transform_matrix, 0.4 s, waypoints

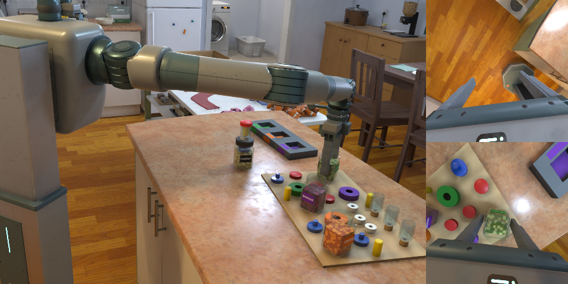R 444 -761 50, -1 0 -100, 99 -11 -1, 78. L 458 311 306, 0 0 -100, 0 -100 0, 128. Base. Camera -928 -935 668, 85 36 -39, 41 -91 5
right matrix: 0.106 0.994 -0.007 0.444 0.994 -0.106 0.003 -0.761 0.002 -0.008 -1.000 0.050; gripper: 0.078
left matrix: 1.000 0.001 -0.001 0.458 0.001 -1.000 0.000 0.311 -0.001 0.000 -1.000 0.306; gripper: 0.128
base: 0.000 0.000 0.000

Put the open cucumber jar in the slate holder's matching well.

right matrix: 0.106 0.994 -0.004 0.443 0.994 -0.106 -0.003 -0.760 -0.003 -0.003 -1.000 0.051; gripper: 0.046
left matrix: 1.000 0.001 0.000 0.458 0.001 -1.000 -0.001 0.311 0.000 0.001 -1.000 0.306
